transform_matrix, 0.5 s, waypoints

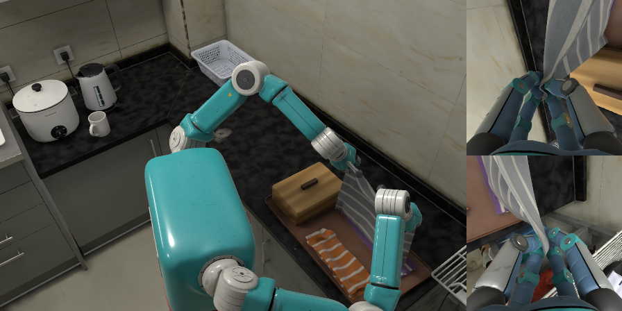R 587 -203 266, 54 17 -82, 68 -66 31, 0, tips 0 -3 123, 7 0 125, 0 8 128, -4 0 127. L 541 60 272, 58 22 -79, -41 -76 -51, 0, tips 0 4 123, 9 0 126, 0 -6 124, -5 0 127. Base. Camera -28 -786 1259, 15 71 -69, 96 -27 -7
right matrix: 0.493 0.680 0.543 0.587 0.729 -0.664 0.170 -0.203 0.476 0.312 -0.822 0.266; gripper: 0.000; thumb: 0.000 -0.003 0.123; index: 0.007 0.000 0.125; middle: 0.000 0.008 0.128; ring: -0.004 0.000 0.127
left matrix: 0.708 -0.410 0.575 0.541 -0.615 -0.758 0.218 0.060 0.347 -0.508 -0.789 0.272; gripper: 0.000; thumb: 0.000 0.004 0.123; index: 0.009 0.000 0.126; middle: 0.000 -0.006 0.124; ring: -0.005 0.000 0.127
base: 0.000 0.000 0.000

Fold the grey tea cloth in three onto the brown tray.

right matrix: 0.532 0.645 0.548 0.588 0.693 -0.704 0.156 -0.203 0.487 0.297 -0.822 0.259; thumb: 0.000 0.030 0.090; index: -0.037 0.000 0.071; middle: 0.000 -0.045 0.065; ring: 0.049 0.000 0.065
left matrix: 0.675 -0.452 0.584 0.546 -0.659 -0.724 0.201 0.062 0.332 -0.520 -0.787 0.267; thumb: 0.000 -0.031 0.091; index: -0.039 0.000 0.069; middle: 0.000 0.036 0.072; ring: 0.044 0.000 0.067
